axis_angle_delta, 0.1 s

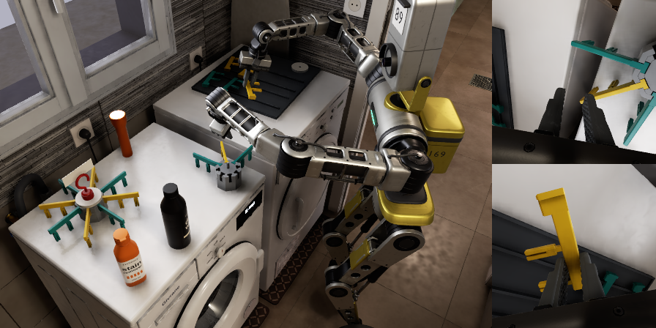R 511 -339 1058, 23 6 -97, 94 24 24, 16. L 540 -44 1060, -11 -45 -89, 45 77 -44, 24. Base. Camera 401 1005 1915, 6 -72 -69, -100 -9 0

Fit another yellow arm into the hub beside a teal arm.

right position: -0.2 5.9 1.7; rotation: 0.15 -0.29 0.94 21.2; gripper: 0.0
left position: -2.8 -4.1 1.8; rotation: -0.82 0.56 -0.07 15.0
base: 0.0 0.0 0.0
